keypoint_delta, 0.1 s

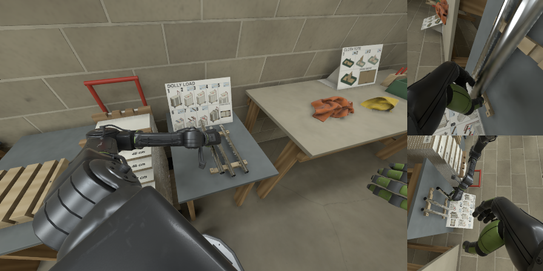R 355 250 98, 5 63 78, -96 -17 21, 57, tips 15 11 124, 21 83 125, 3 82 126, -12 82 122, -28 84 110. L 32 532 464, -16 81 56, -96 0 -27, 8, tips 16 -30 124, 15 -63 125, 7 -44 66, -9 -40 58, -21 -40 52. Base. Head 39 46. Camera 634, 0 72 70, 100 0 0

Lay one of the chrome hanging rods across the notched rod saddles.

R500500500505501498496499500t500500500m500500500r500500500l500499500 L498454495508499502492499498t501482494i503518494m500500498r500500500l500500500 B500500500
